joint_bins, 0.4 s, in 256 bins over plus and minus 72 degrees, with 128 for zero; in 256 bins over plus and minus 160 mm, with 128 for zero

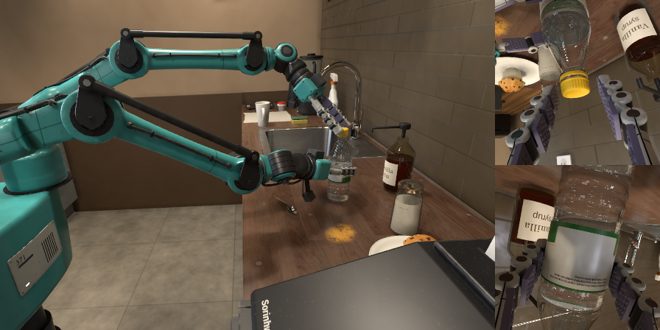R joints -17 77 121 49 25 -52, 921 188 98, 76 58 -29, -60 80 0, 62. L joints 9 63 93 36 61 -56, 910 193 226, 56 -42 -71, 60 80 0, 45. Torso joints 229. Camera 643 -646 447, 0 93 -36, 100 -2 -4

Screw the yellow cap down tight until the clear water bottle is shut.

128 128 128 128 128 128 115 116 111 144 81 104 202 100 128
